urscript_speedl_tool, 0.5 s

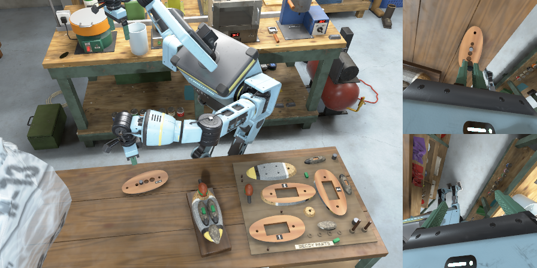R -391 777 1354, 0 100 0, -69 0 72, 110. L -289 1025 795, 1 100 0, -37 0 93, 13. Base. Camera 1221, -1 74 67, 100 1 0

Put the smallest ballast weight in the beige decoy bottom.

speedl(in_tool([0.000, 0.000, 0.000, 0.00, 0.00, 0.00]), a=5) # right
rq_move(0) # right
speedl(in_tool([0.027, 0.016, 0.216, 0.00, 0.00, 0.00]), a=5) # left
rq_move(237) # left
set_base([0.000, 0.000, 0.000])
